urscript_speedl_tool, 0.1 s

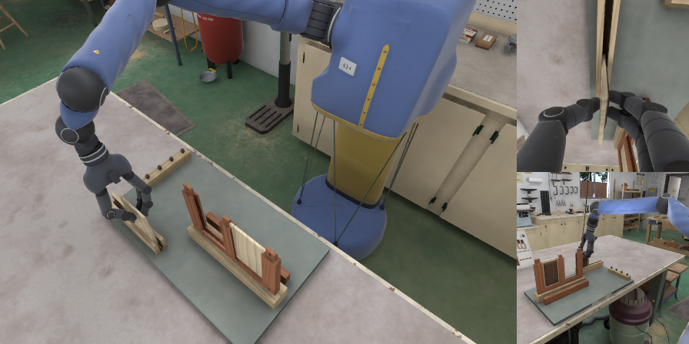R -348 733 482, 25 94 -22, 66 0 75, 7, tips 0 -14 176, 15 16 178, -15 16 177. Base. Camera 890, -2 77 64, 100 3 0

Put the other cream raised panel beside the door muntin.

speedl(in_tool([-0.052, -0.001, -0.137, 0.00, 0.00, 0.00]), a=5)
rq_move(255)
set_thumb([0.000, 0.000, 0.000])
set_index([0.000, 0.000, 0.000])
set_middle([0.000, 0.000, 0.000])
set_base([0.000, 0.000, 0.00])
